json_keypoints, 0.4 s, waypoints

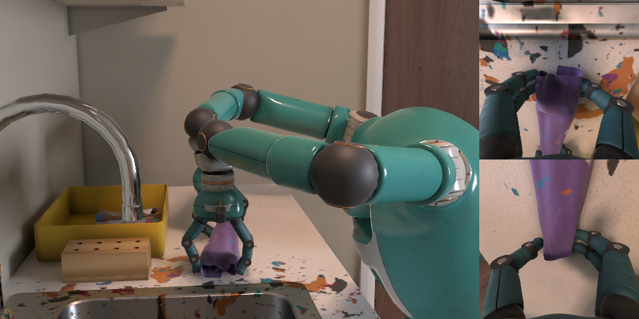R 454 1 22, -19 1 -98, 98 -6 -19, 46, tips 0 -32 145, 12 31 146, -12 31 146. L 472 222 17, 0 0 -100, 100 -3 0, 63, tips 0 41 145, 12 -39 147, -12 -39 147. Base. Camera 501 1267 412, -6 -98 -18, -100 7 -1
{"right": {"points": [476.8, 0.0, 139.6, 421.1, 3.3, 28.3, 486.1, -0.5, 15.4], "thumb": [0.0, -32.5, 145.4], "index": [11.5, 31.1, 146.0], "middle": [-11.5, 30.9, 146.0]}, "left": {"points": [471.3, 222.3, 137.2, 513.1, 220.7, 17.4, 430.2, 223.3, 17.1], "thumb": [0.0, 40.9, 145.1], "index": [11.5, -39.1, 147.0], "middle": [-11.5, -39.1, 147.1]}, "base": [0.0, 0.0, 0.000]}

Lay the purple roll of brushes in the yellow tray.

{"right": {"points": [477.4, 0.0, 137.5, 434.5, 2.5, 23.7, 473.3, 0.3, 15.9], "thumb": [0.0, -17.0, 141.4], "index": [11.5, 19.1, 144.0], "middle": [-11.5, 18.8, 144.0]}, "left": {"points": [471.0, 222.5, 134.4, 497.9, 221.4, 14.6, 445.5, 223.1, 14.3], "thumb": [0.0, 23.4, 142.6], "index": [11.5, -25.4, 144.6], "middle": [-11.5, -25.0, 145.0]}}
